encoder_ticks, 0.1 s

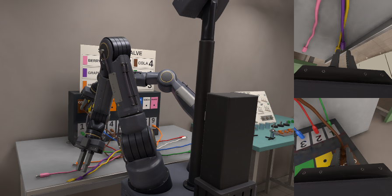R joints -36 64 19 42 -45 55 61, 623 228 214, 52 31 -79, 0 93 37, 14. L joints -30 19 -42 134 -46 55 151, 241 350 49, -30 43 -85, -82 -57 0, 17. Torso joints 501. Base. Camera -673 622 475, 85 -51 -14, -51 -86 5
1641,2782,2263,2531,1537,2677,2746,14,1711,2262,1574,3568,1526,2669,3770,17,501,0,0,2048

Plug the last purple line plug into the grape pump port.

1638,2772,2257,2551,1531,2664,2762,0,1738,2308,1575,3564,1538,2624,3782,17,501,0,0,2048
